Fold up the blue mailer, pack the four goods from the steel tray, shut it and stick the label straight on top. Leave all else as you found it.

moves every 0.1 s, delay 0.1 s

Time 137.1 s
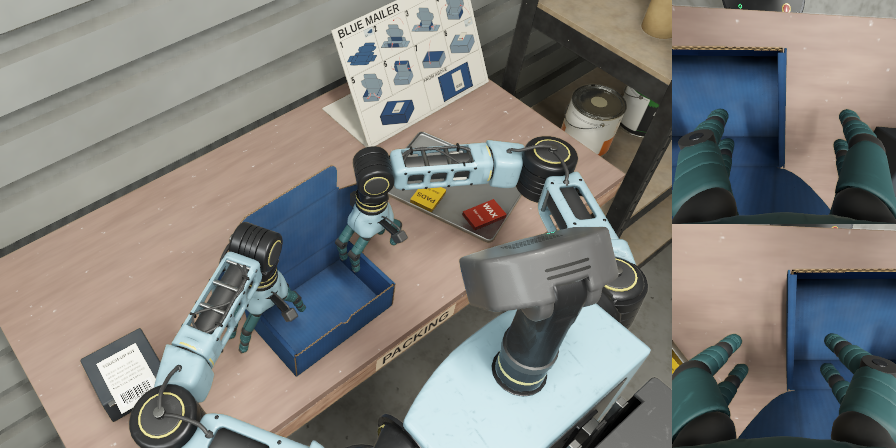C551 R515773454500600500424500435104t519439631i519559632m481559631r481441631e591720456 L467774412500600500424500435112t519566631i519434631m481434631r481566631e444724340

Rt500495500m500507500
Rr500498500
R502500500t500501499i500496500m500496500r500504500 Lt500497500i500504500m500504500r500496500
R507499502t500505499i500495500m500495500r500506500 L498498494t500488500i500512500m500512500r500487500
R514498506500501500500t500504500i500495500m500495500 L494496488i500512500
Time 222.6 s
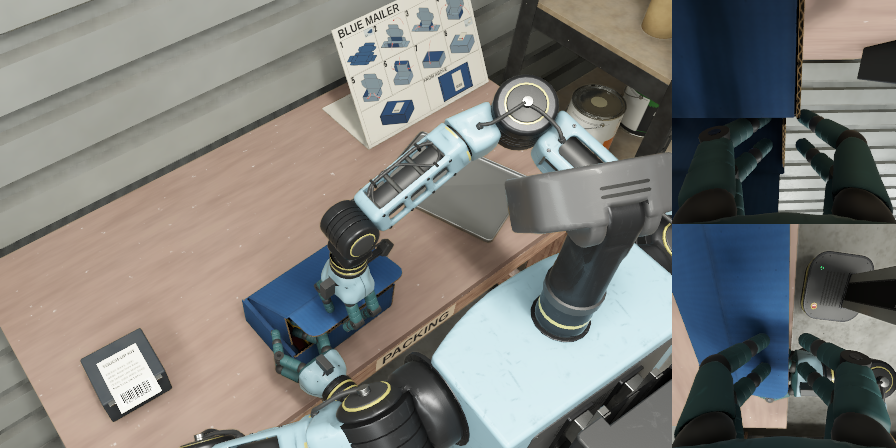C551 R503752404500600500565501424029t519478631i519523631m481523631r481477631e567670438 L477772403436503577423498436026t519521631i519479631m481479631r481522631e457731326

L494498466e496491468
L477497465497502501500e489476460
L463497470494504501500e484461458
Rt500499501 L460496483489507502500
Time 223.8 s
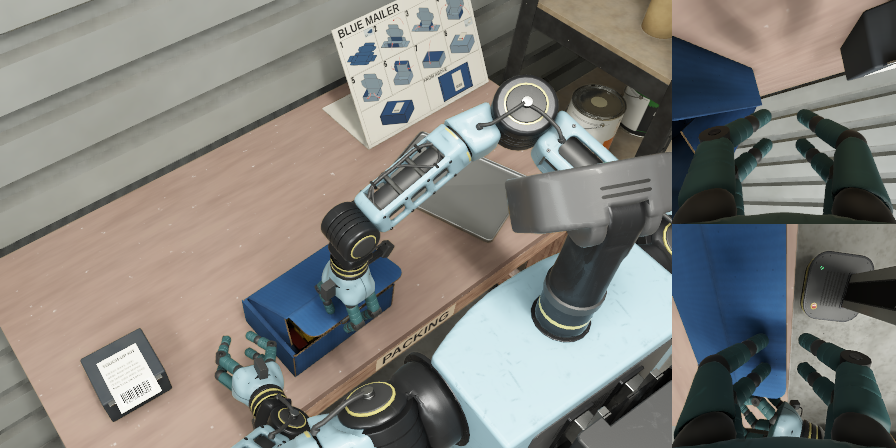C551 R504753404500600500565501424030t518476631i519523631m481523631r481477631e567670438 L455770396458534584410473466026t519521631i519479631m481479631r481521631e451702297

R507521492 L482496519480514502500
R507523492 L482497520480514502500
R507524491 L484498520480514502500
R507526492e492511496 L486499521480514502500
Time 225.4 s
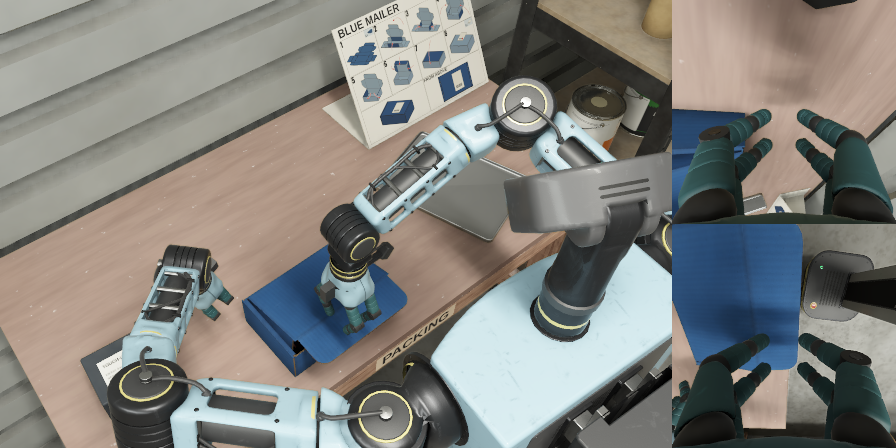C551 R503750404500600500565500424029t518477631i519523631m481523631r481477631e568669437 L437773427495595531422477559026t519521631i519479631m481479631r481521631e446694341

R519475479496500497500 L544513542485510503500
R532486463494500495500e506491501 L549513541487509503500
R538497456494500495500e504494500 L551513540488508503500
R532508462495500495500e500499500 L545511534490507502500
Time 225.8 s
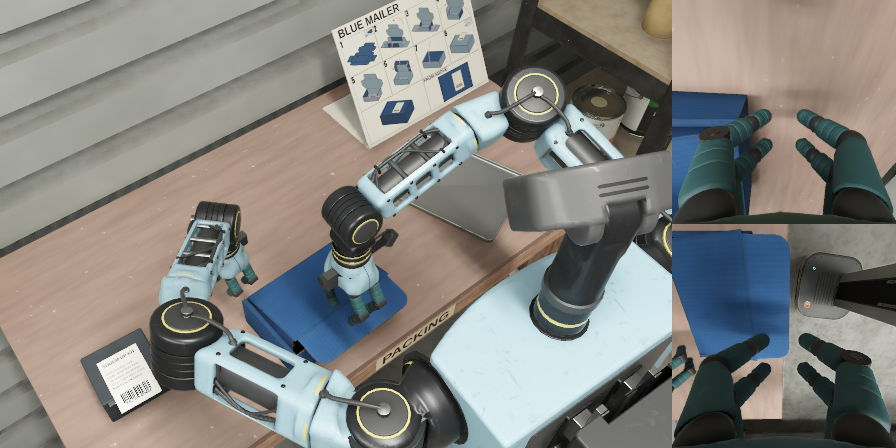C551 R508742398503600496565495424029t518477631i519523631m481523631r481477631e570665438 L451778441496599513431488571026t519521631i519479631m481479631r481521631e457697364

R521515476 L534509526493505501500
R510516489 L521505516496503501500
R504511496 L511503507
hold
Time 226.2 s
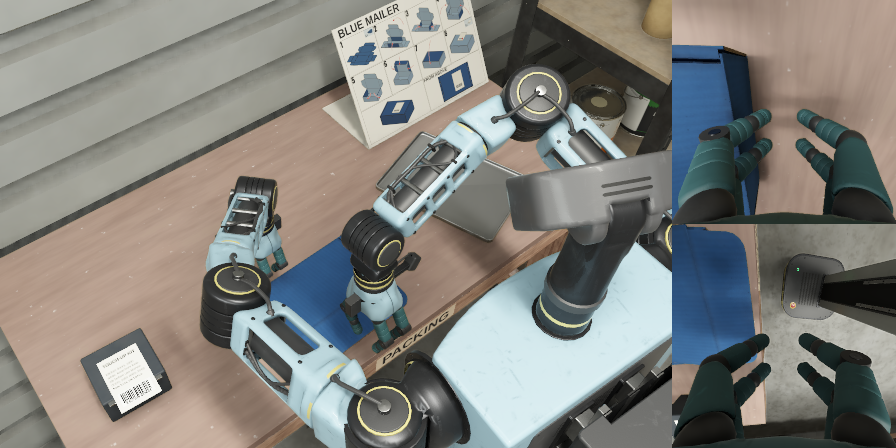C551 R515746390506600493565490424029t518477631i519523631m481523631r481477631e569666437 L461781449495600505435493576026t519521631i519479631m481479631r481521631e465700374

hold
hold
hold
hold
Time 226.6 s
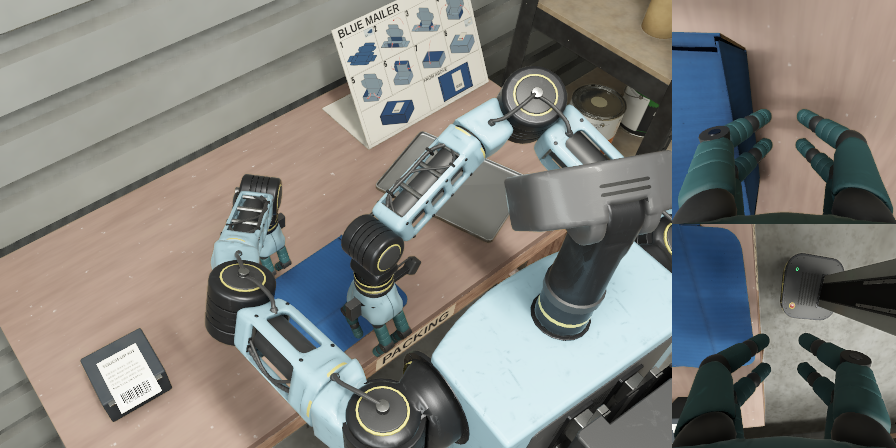C551 R515747390507599492565490424029t518477631i519523631m481523631r481477631e569667438 L462781450495600505435493576026t519521631i519479631m481479631r481521631e466701375

hold
hold
R502499500
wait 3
Rt500494500i500506500m500506500r500494500 Lt500495500i500505500m500505500r500495500
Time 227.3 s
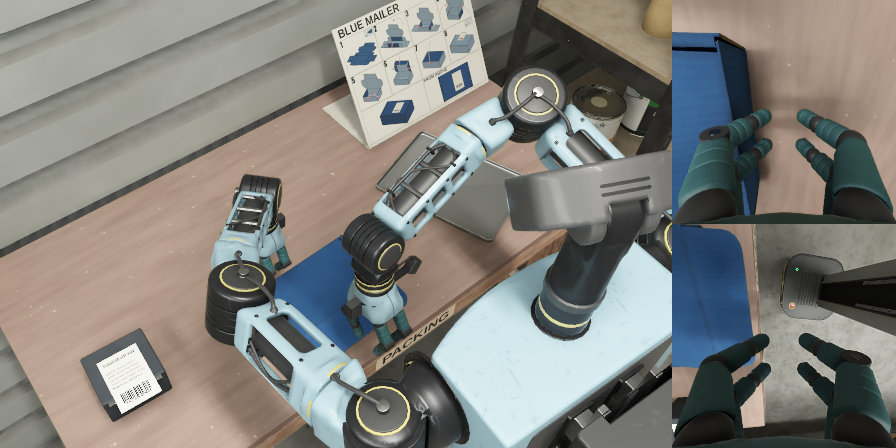C551 R515747390507599492565490424029t518477631i519523631m481523631r481477631e569667438 L462781450495600505435493576026t519521631i519479631m481479631r481521631e466701375

Rt500484500i500515500m500515500r500485500 Lt500494498i500509497m500509497r500490497
Lt500496500i500504500m500504500r500495500
Rt500490500 Lt500492497i500512496m500512496r500487495
Lt500501501i500498501m500498501r500501501
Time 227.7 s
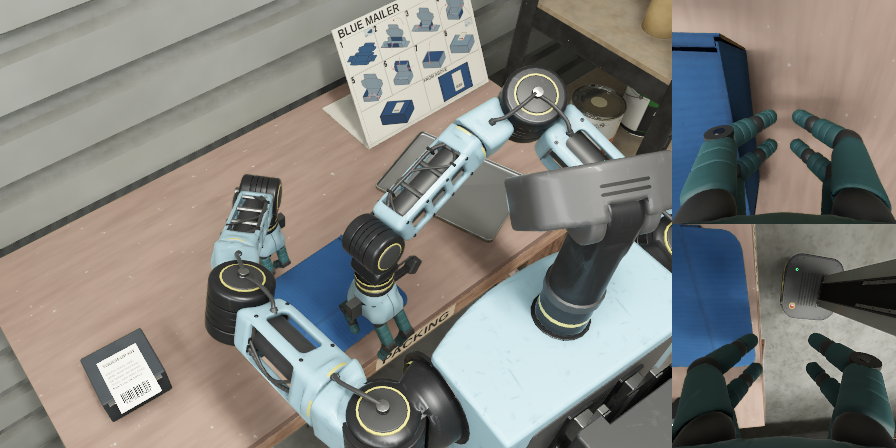C551 R515747390507599492565490424055t518464631i519535631m481535631r481465631e569667438 L462781450495600505435493576015t519516630i519485630m481485630r481515630e466701375

Lt500493498i500510497m500510497r500489496
R501500499 Lt500503501i500495502m500495502r500505502
R501504499 L502499498
R502511498501500501500 L503499495
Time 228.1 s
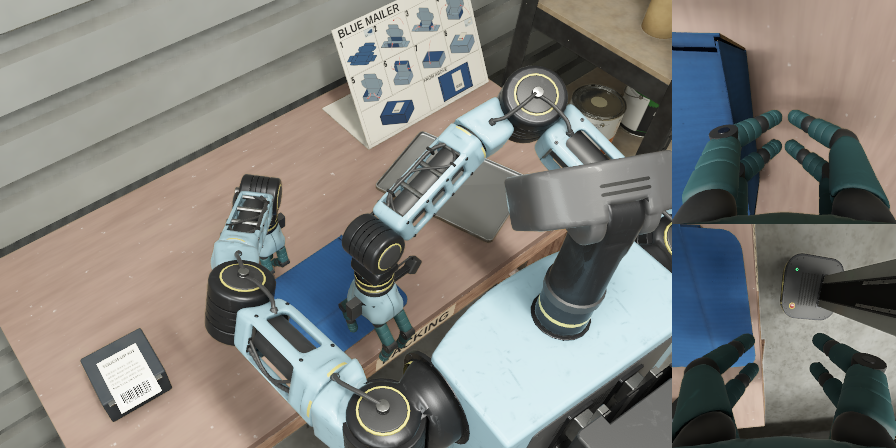C551 R515747390507599492565490424059t518462631i519538631m481538631r481462631e569667438 L462781450495600505435493576010t519514630i519487630m481487630r481512630e466701375

R503521497502500502500 L505499492t500502501r500504501
R504530496503500503500e492507496 L507499490
R504537495503500504500e490508494 L507499490
R504540495504500504500 L506499492
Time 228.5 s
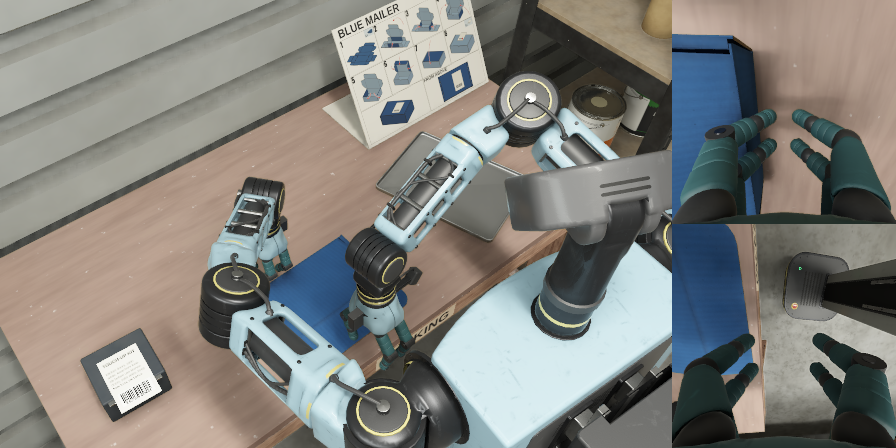C551 R516756389504600495565493424060t518462631i519538631m481538631r481462631e566669436 L464781447495600505435493576015t519516631i519484631m481484631r481516631e464699372

R504540495504500504500
R503538496504500503500
R500529501
R495518507502500502500 Li500498501m500498501
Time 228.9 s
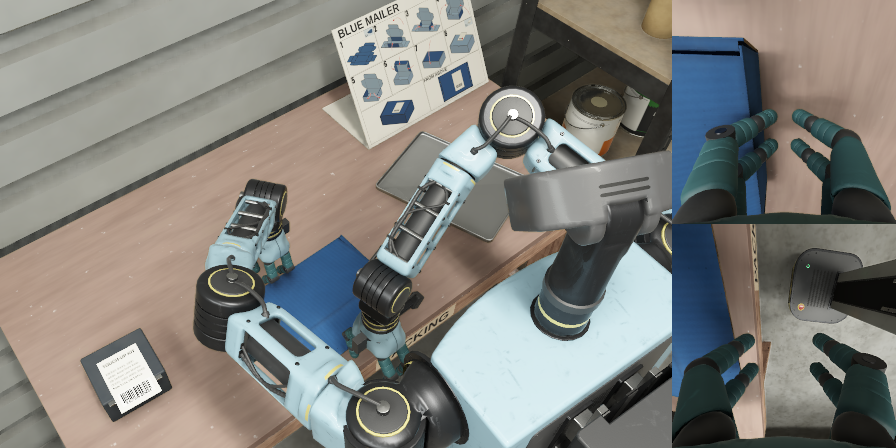C551 R516770388501600499565499424060t518462631i519538631m481538631r481462631e562673434 L465781446495600505435493576014t519516631i519485630m481486630r481516631e463699372

R491507513 Lm500497501
R487501516
R485498519e502504504 Li500497501
R483498522r500496500e502505504 Lm500495501
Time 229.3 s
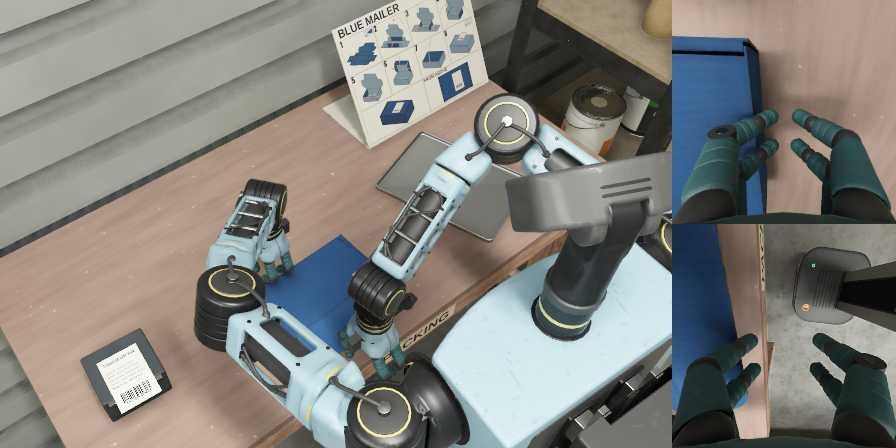C551 R513771392500600500565500424055t519466631i519538631m481538631r481466631e562676434 L465780446495600505435493576012t519516631i519488630m481488630r481516631e463699372

R482499523t500494500e501505503 Li500494502m500493502
R482501522501500501500t500493500r500493501e500506502 Li500492502
R484504520504500504500t500492500r500492501 Li500492502m500491503
R485507519508500507500t500492500r500492500 Li500492502
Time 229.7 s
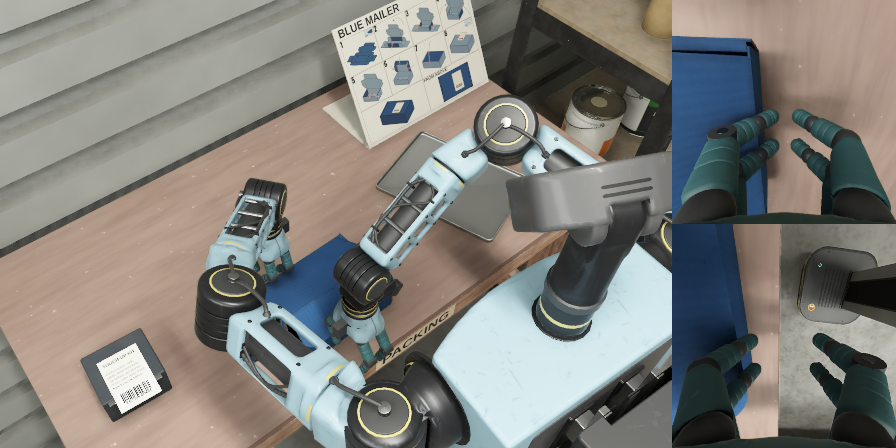C551 R508772398500600500565501424057t519465631i519538631m481538631r481465631e562677435 L465780446495600505435493576013t519516631i519486630m481486630r481516631e463699372

R486509518511500509500e495502495 Li500493502m500492502
R486510518512500510500e496506497
R487511517512500511500e496512499
R488510515512500510500e498513501
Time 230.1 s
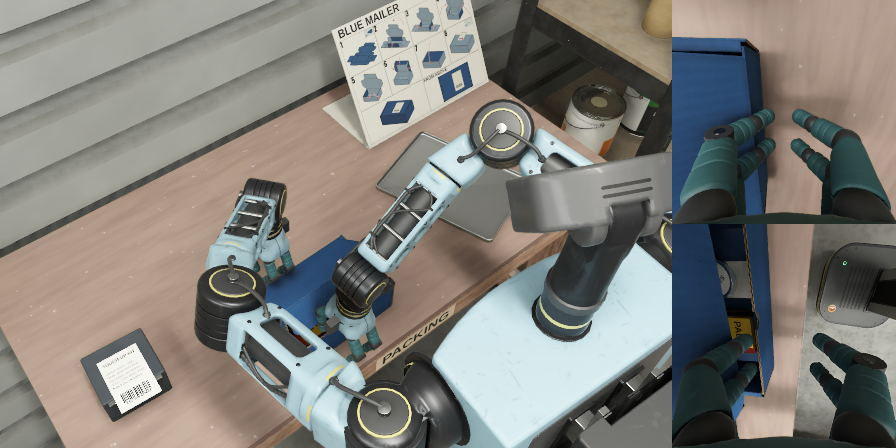C551 R502775405490599512564516425061t519460631i519538631m481538631r481460631e561677434 L465780446495600505435493576017t519516631i519482631m481483631r481516631e463699372

R491507512510500509500t500502500i500496500m500496500r500503500e498512501 Lm500496501
R494505508507500506500t500507499i500490499m500490499r500511499e499512502 Li500497501
R497503505t500511499i500484498m500484498r500517498 Lm500497501
Rt500509499i500489498m500488498 Li500498501
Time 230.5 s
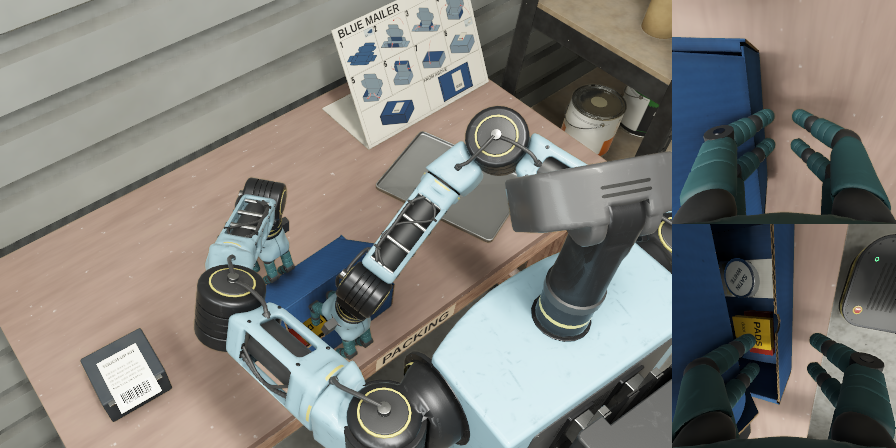C551 R499777409480595523562530427051t519465631i519532631m481533631r481466631e560681434 L465780446495600505435493576018t519516631i519482632m481482631r481516631e463699372

Rt500495501i500508501m500508501r500494501
Rt500491501m500513501 Lm500498501
Rt500489501 Li500498500
Rt500492500m500506500
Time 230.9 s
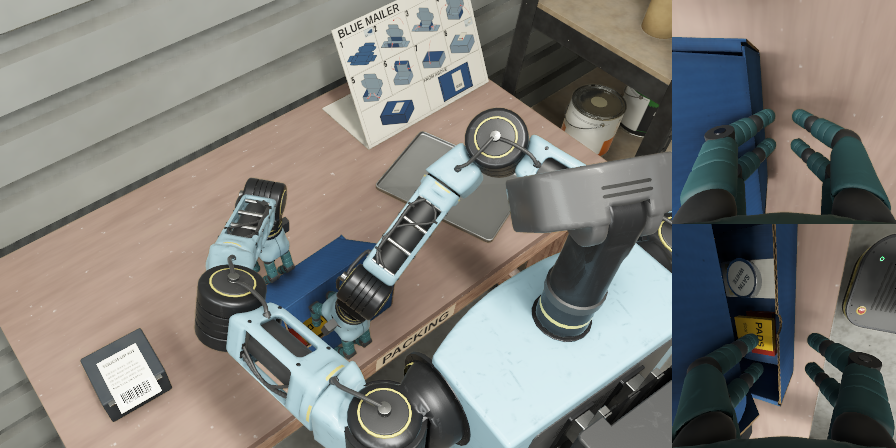C551 R498778409480595524561531428053t519465631i519534631m481534631r481466631e560682434 L465780446495600505435493576017t519516631i519483632m481483631r481516631e463699372

Rt500493500 Li500498500
R502498499t500503499i500494499m500494499r500506499
R503496497498500498500t500512498i500483497m500483497r500517497 Li500498501
R506492493495500496500t500521496i500470492m500470493r500530492
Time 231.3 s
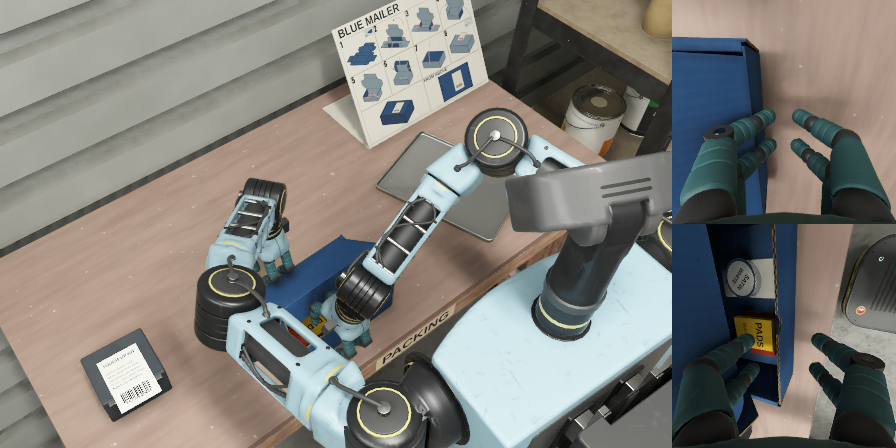C551 R498778409480595523562531428055t519464631i519535631m481535631r481465631e560682434 L465780446496600505435494576016t519516631i519483631m481484631r481516631e463699372

R510488490491500493500t500498501i500503501m500503501r500497501
R513484486488499490500t500491502i500512502r500488502 L501503499
R515480485487499489500t500485502 Li500499501
R516476483488499490500t500489501 Lm500498501
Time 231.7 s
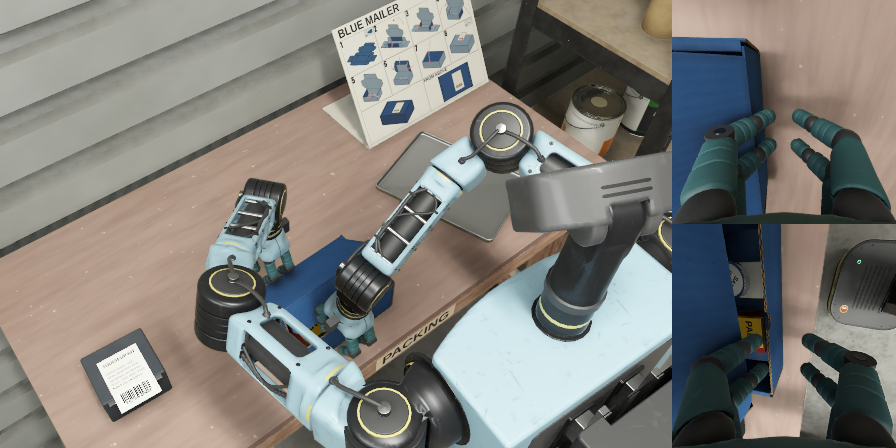C551 R502774405487598515564519425045t519468631i519529631m481530631r481471631e562682436 L465780446495600505435493576016t519516631i519483631m481484631r481516631e463699372

R516473482490500491500
R516469482491500493500t500495500
R514464483493500494500e509484504
R512457487495500496500t500499500
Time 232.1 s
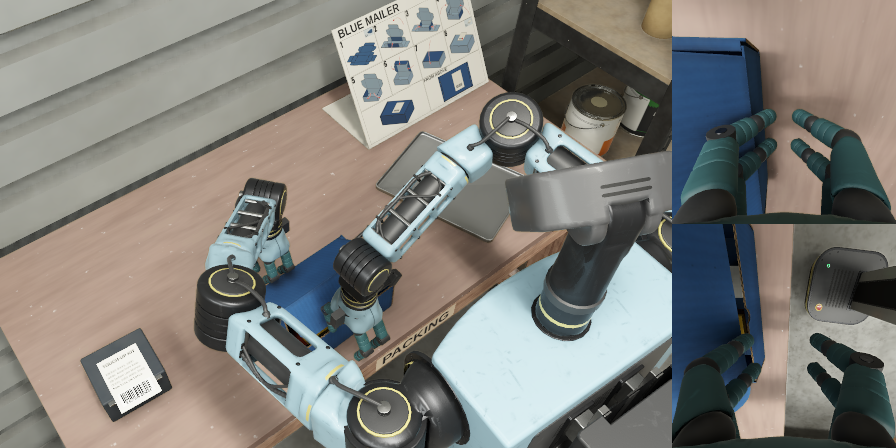C551 R507765400497600503565505424058t519460632i519535631m481535631r481465631e565680439 L465780446496600505435494576015t519516631i519484631m481484631r481516631e463699372

R508451491t500501500 Li500498500
R505453494t500504500
R503462497t500505500
R502475498 Lm500496500
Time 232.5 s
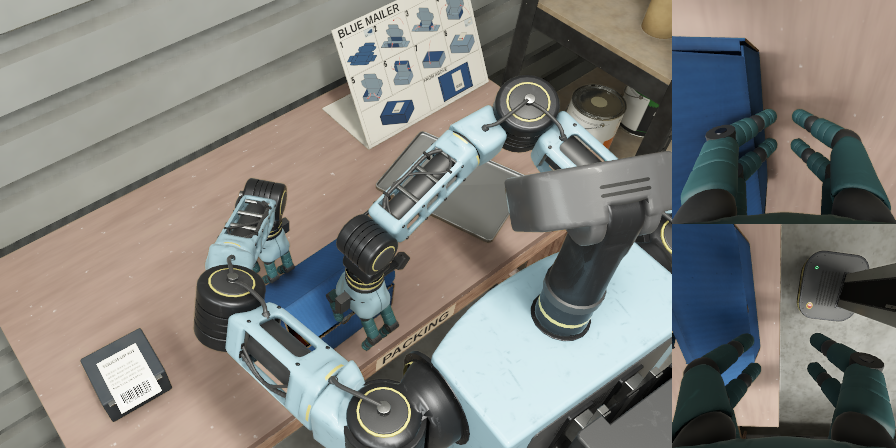C551 R509749397499600501565501424057t519462631i519535631m481535631r481465631e568673440 L465780446495600505435493576015t519516631i519485631m481485631r481516631e463699372

hold
R501495499 Li500497501
hold
hold
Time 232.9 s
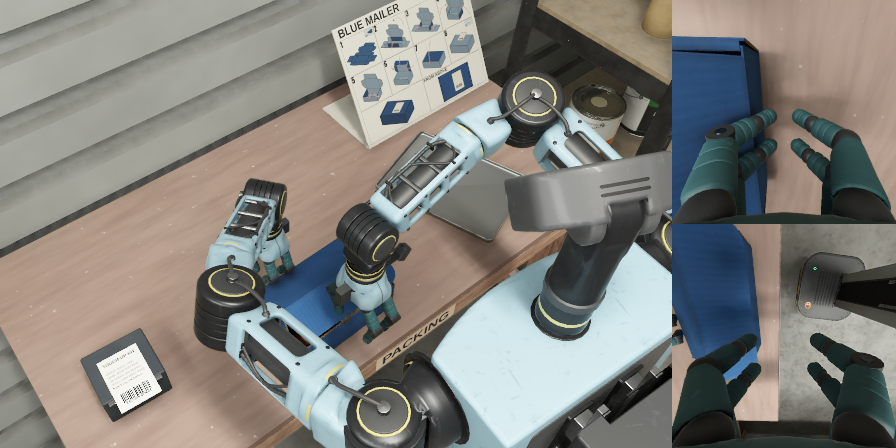C551 R509745397500600500565500424054t519465631i519535631m481535631r481465631e570671440 L465781446495600505435493576015t519516631i519485631m481485630r481516631e463699372

Li500496501
Lm500495502
R500499503
R497499509
R490499520501500501500e502501502
R483498533502500502500e502503503
R478498543504500503500e502503503
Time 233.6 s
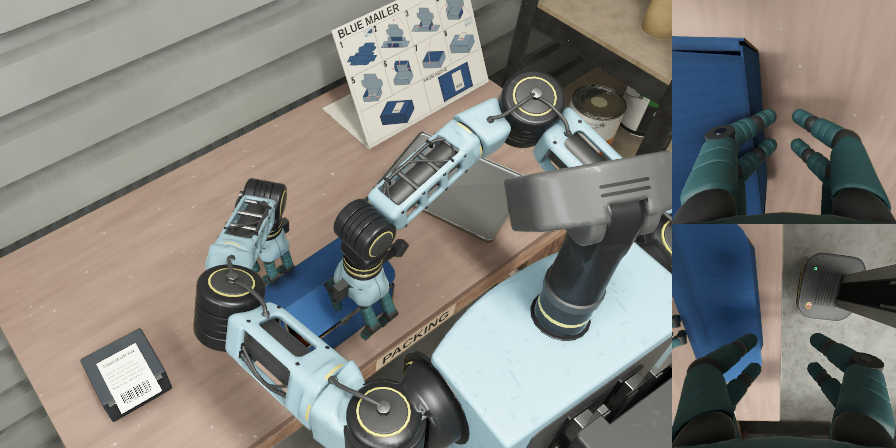C551 R508745400500600500565500424054t519465631i519535631m481535631r481465631e570671441 L465780446495600505435493576015t519516631i519484631m481484631r481516631e463699372

R475498549504500503500e501506503 Li500496501
R478504544504500503500e498509502
R484514532e496512501
R491523518
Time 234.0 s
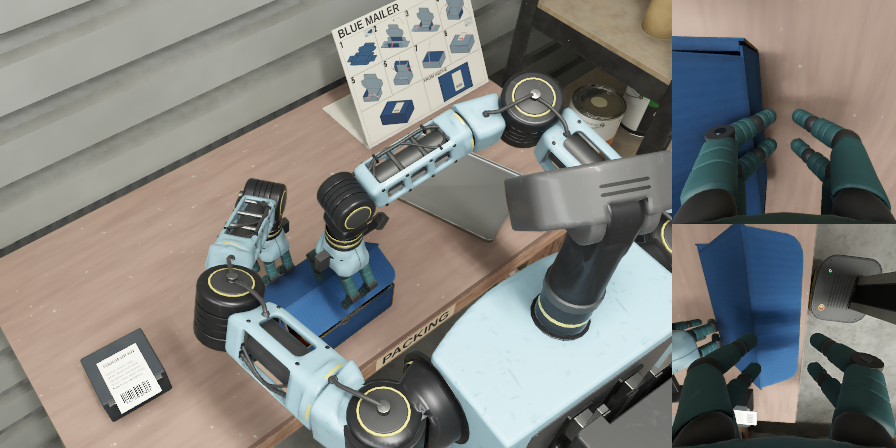C551 R500745415497600504565505424054t519465631i519535631m481535631r481465631e570673441 L465780446495600505435493576016t519516631i519484631m481484631r481516631e463699372

R496529508
R498529504503500503500
R498525503507499506500 Li500496501
R497522504509500508500
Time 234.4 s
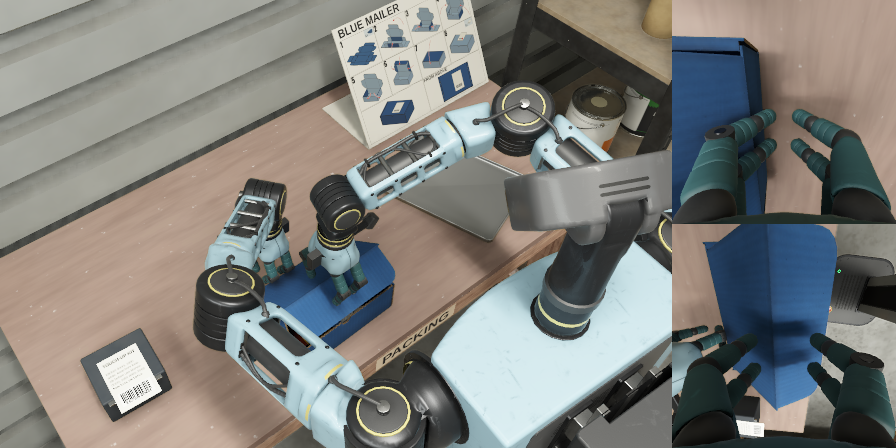C551 R497753420496600505565507424054t519465631i519535631m481535631r481465631e569677442 L465780446495600505435493576016t519516631i519484631m481484631r481516631e463699372

R497520504507500506500
R496519505
R495518507500500500500
R495515507498500499500
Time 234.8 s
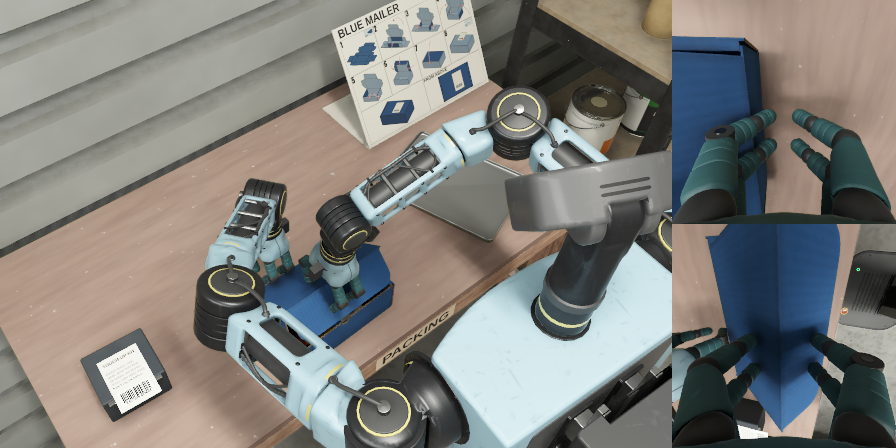C551 R495761422489599513564517425054t519465631i519535631m481535631r481465631e568679441 L465780446495600505435493576016t519516631i519484631m481484631r481516631e463699372

R496511506497500498500
R497507504m500498500
Ri500498500e497503498
Ri500497500
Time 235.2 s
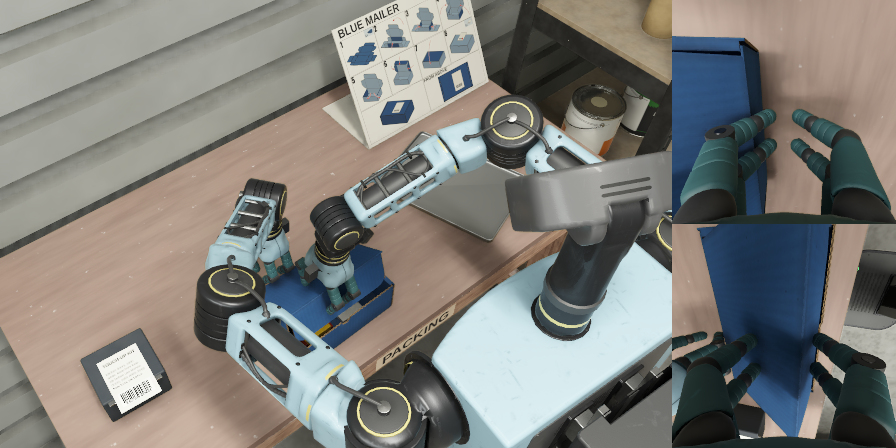C551 R494765424491599510564514425056t519465631i519537631m481537631r481465631e566683441 L465780446495600505435493576016t519516631i519484631m481484631r481516631e463699372

Rt500500499m500496499
Ri500496500
Rr500499500 Lm500495501
Rm500496500 Li500495501
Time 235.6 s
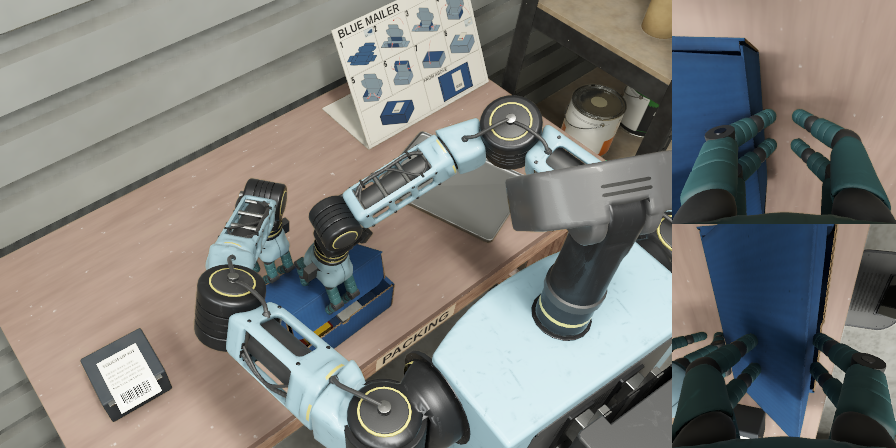C551 R493765424491599510564514425056t519465631i519537631m481537631r481465631e566683441 L465780446495600505435493576016t519516631i519484631m481484631r481516631e463699372

Ri500495500m500496500 Li500495502m500495502
R501502499501500501500t500500501m500495500
R502504498503500502500
R504508497505500504500
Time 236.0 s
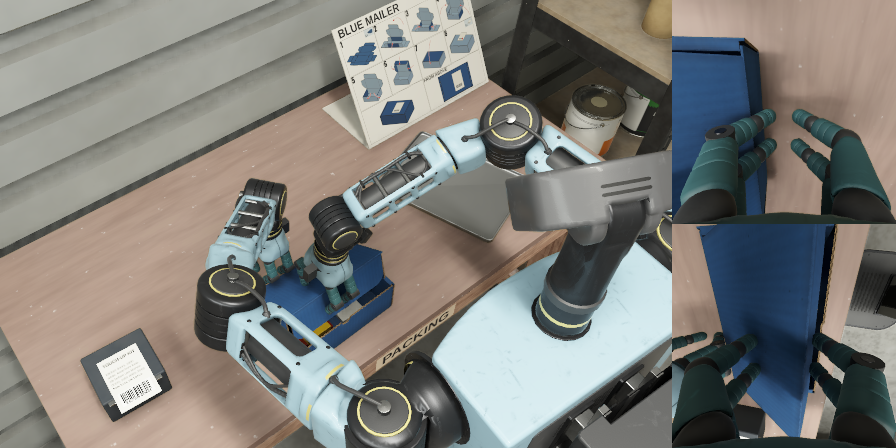C551 R493765424491599510564514425055t519465631i519536631m481536631r481465631e566683441 L465780446495600505435493576016t519516631i519484631m481484631r481516631e463699372

R505512495507500505500i500496500 Lm500495501
R506514495507500506500m500496500 Li500496501
R506515494i500496500 L501501498
R506511495498500499500 L499496498i500496500
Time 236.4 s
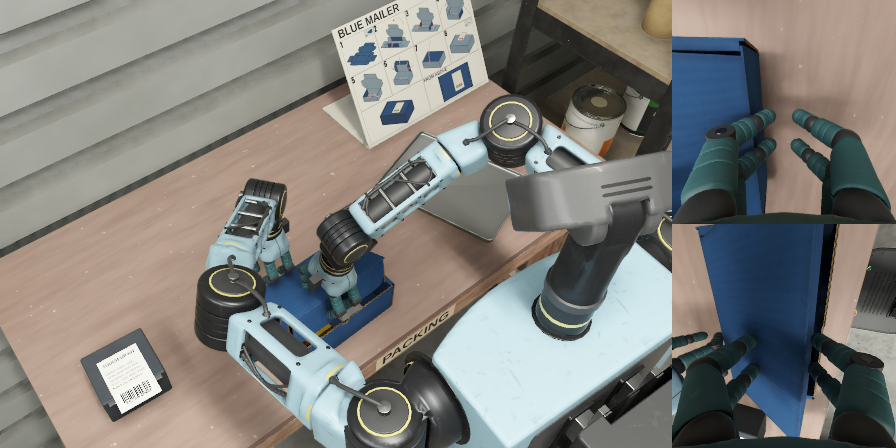C551 R495769422485597518563524426054t519464631i519535631m481535631r481464631e566682440 L465780446495600505435493576016t519516631i519483632m481484632r481516631e463699372

R505508495491500493500r500501501 L496489496
R505507496486500488500e499517501 L488478490
R505508495484500487500t500503500i500496499e496520499 L481469482i500501499m500500499e482480481
R505511495485500487500r500504500e495521497 L475466474i500503499m500503499e477477472
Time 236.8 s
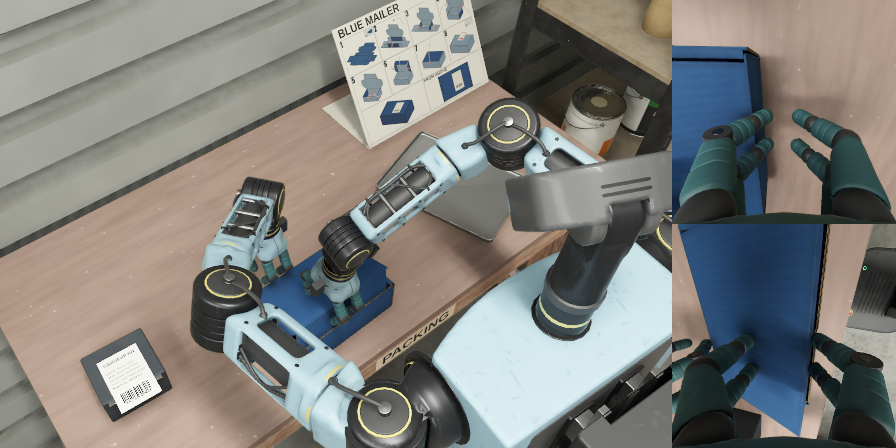C551 R496771421490599512564516425056t518463631i519535631m481535631r481462631e566685441 L463777445495600505435493576020t519516631i519480632m481480632r481516631e461697370

R505513494487500489500t500504500 L473466468i500504499m500504499e477479468
R505513495490500492500t500505500r500506500 L473468466e479482466
R504511496i500499500m500499500 L474470466e482484467
R504508498t500504499i500502500m500502500r500506500 L479476473
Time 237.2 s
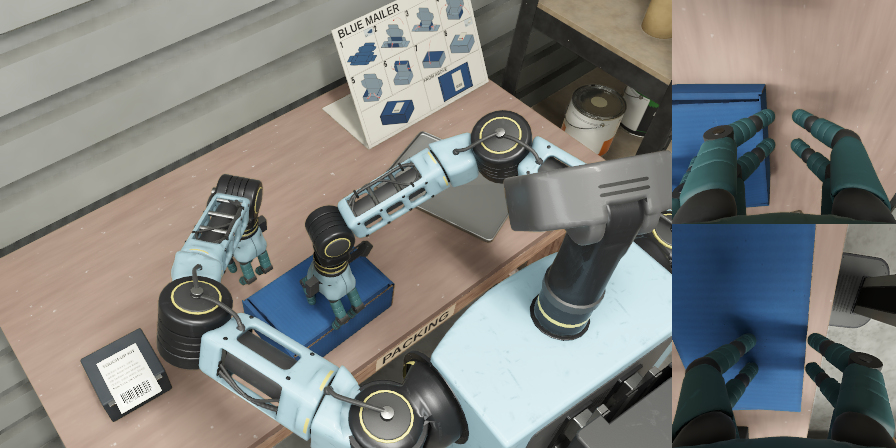C551 R497775419502600498565497424052t518464631i519532631m481532631r481463631e564691440 L454766436495600506435492576017t519516631i519483631m481483631r481516631e453690359

R503506498i500503501m500503500 L486483481
Rr500506500 L493491490
R502502499499500499500t500498500i500502500
hold
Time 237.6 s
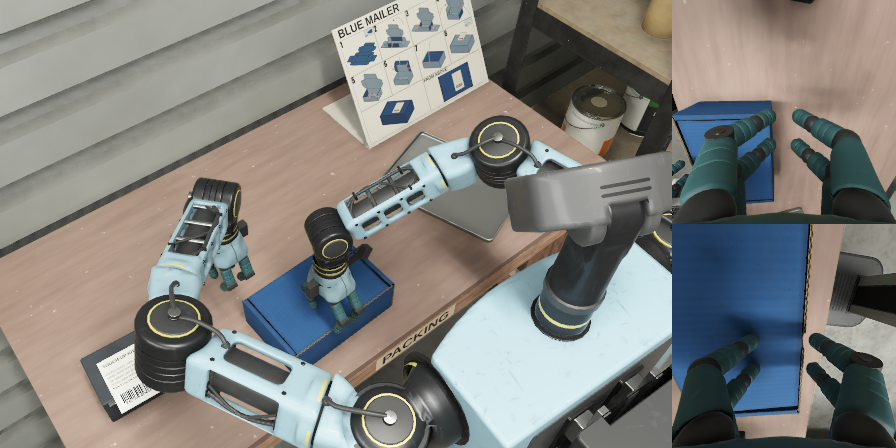C551 R497776419503600496565494424050t518468630i519535631m481534631r481464631e564692440 L448760428495600505435493576016t519516631i519484631m481483631r481516631e450686351

Rr500505500
hold
hold
R503495499t500505500i500495500m500495500r500506500
R504487500r500505500
